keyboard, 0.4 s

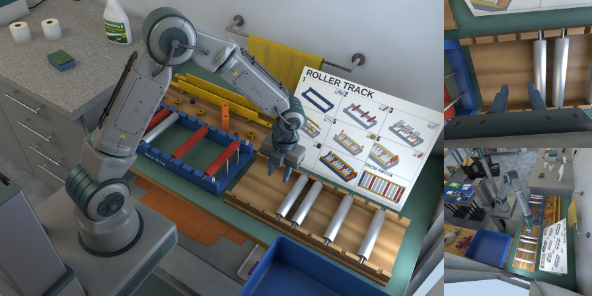R 173 819 725, 0 100 0, 84 0 -54, 36. Base. Camera 912, 1 70 71, 100 -1 0

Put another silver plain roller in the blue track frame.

> d38 f15 s24
